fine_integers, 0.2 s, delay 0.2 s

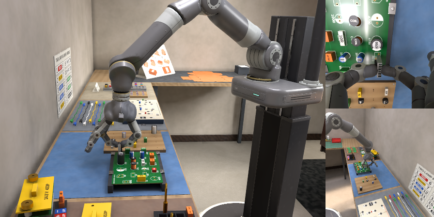R 717 11 63, 4 -1 -100, 93 -35 4, 5, tips 0 -16 157, 30 106 171, 0 12 160, -30 106 170. Base. Camera 1043 994 518, -43 -85 -29, -90 44 3
71652,1097,6344,25561,17643,396,496,0,-1591,15747,3034,10575,17097,0,1235,16002,-3034,10588,17045,0,0,0

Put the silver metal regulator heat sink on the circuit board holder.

71667,1093,5386,25593,17623,426,40,0,-1383,15624,3034,10633,17053,0,811,15816,-3034,10666,17029,-1,0,-2
